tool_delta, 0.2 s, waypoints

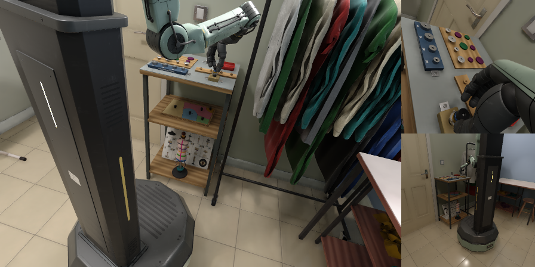R 111 323 964, 0 100 0, -48 0 88, 35, tips 20 27 149, 31 81 150, 8 81 150, -14 48 80. Base. Camera 1209, 8 60 80, 99 -13 0

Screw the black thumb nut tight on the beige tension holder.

R507502500500500500485t504506499i500500500m500500500r500500500 B500500500
